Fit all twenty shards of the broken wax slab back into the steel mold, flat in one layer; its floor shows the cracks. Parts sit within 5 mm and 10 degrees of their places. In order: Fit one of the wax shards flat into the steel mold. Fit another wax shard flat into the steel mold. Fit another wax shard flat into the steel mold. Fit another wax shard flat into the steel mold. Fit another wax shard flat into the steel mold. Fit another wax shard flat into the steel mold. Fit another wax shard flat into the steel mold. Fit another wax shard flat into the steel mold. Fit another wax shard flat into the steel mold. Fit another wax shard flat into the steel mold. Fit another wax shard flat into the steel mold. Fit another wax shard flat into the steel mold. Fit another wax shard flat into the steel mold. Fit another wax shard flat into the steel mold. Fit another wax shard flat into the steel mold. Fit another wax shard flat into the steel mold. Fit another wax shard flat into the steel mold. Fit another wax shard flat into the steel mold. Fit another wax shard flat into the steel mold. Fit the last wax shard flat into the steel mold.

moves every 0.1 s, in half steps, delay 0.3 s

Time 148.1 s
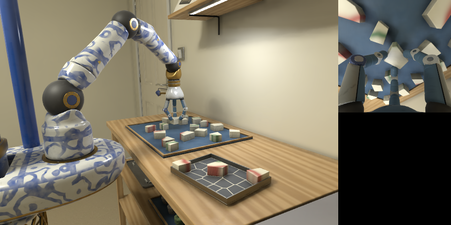C511 R505563528499600500586500551038t500474646i525514646m476513646e463466468

R517480385500530500500
R517480375500530502500
R520484373498530502500m507499498
R517488375498530502500
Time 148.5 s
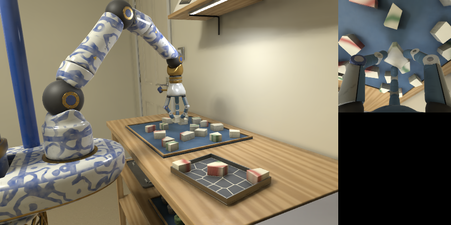C511 R507559513500600501592500540038t500474646i525514646m476513646e460458460

R517492375498532500500
R518496373498532500500
R517498375498532502500
R517498375498530502500
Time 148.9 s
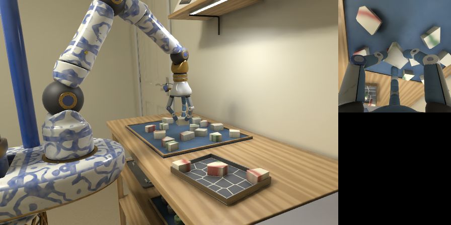C511 R511556487500600501598500519038t500475646i525514646m477513646e456450447

R519498375500530500500
R517500375500532500500
R518500373498532502500
R518500373498530502500
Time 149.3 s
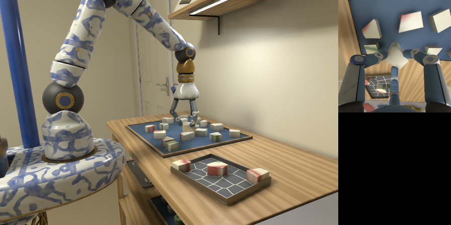C511 R515556461500600501600500497038t500475646i525514646m477513646e453446437

R517500375498530500500
R517500375498530500500
R517502375498532500500
R517504375498532500500
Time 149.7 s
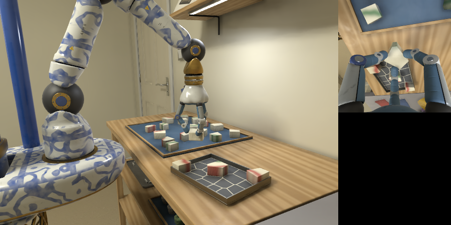C511 R519556434499600501597501474038t500475646i525514646m477513646e453445430

R517506375498530500500
R517508375498530500500t500503499m507500498
R517508379498530500500
R517506385498528500500
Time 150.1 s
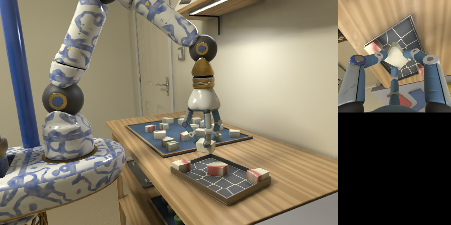C511 R522556408499600501588501453038t500475646i525514646m477513646e457446423

R514506401498524500500i490496496
R510504428498518498500
R506502458498510498500m507498498
R501500484t500504499i494497499m506495498
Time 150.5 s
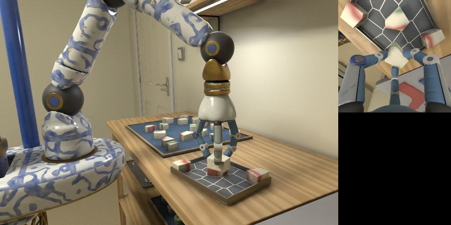C511 R526558383499600501576502435038t500475646i525514646m477515646e465451416

R500500496t500504499m503495499
Rt500498502i505502504m496500503
Rt500500502i502501503m498500503
Rt500501502i500500502m500500502
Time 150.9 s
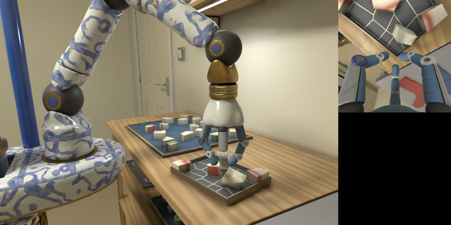C511 R527559375499600501572501431024t500479645i517510643m483511644e469454412

Rt500504501i497498501m503498501
Rt500505500i496498500m504497500
Rt500506500i496497500m504497500
Rt500506500i495497500m505497500
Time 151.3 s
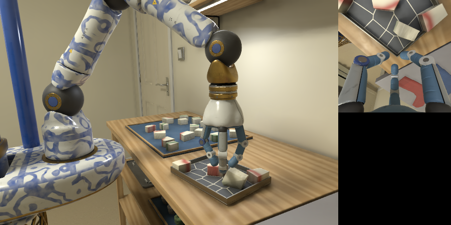C511 R527559375500600501572501431026t500480647i519511647m482511647e468454412

Rt500505500i495497500m505498500
Rt500506500i495497500m505497500
Rt500506500i495497500m505497500
Rt500506500i495497500m505497500
